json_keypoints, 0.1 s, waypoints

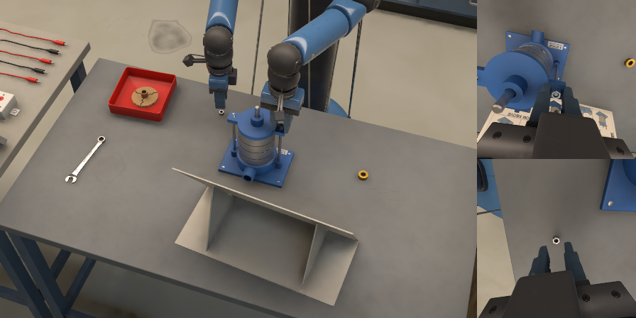R 364 -152 62, 0 0 -100, 97 23 0, 26. L 501 61 184, 0 0 -100, -1 100 0, 22. Base. Camera 1539 325 1426, -57 -21 -79, -32 95 -1
{"right": {"points": [364.2, -151.7, 181.9, 341.4, -157.2, 62.0, 386.5, -146.7, 61.9]}, "left": {"points": [501.7, 61.0, 303.8, 501.3, 82.5, 183.8, 501.6, 40.4, 183.7]}, "base": [0.0, 0.0, 0.000]}

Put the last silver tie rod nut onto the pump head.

{"right": {"points": [362.9, -151.9, 162.4, 340.4, -157.3, 42.4, 385.6, -147.3, 42.4]}, "left": {"points": [501.5, 65.0, 325.2, 501.1, 86.5, 205.3, 501.7, 44.5, 205.1]}, "base": [-0.2, 0.1, 0.000]}
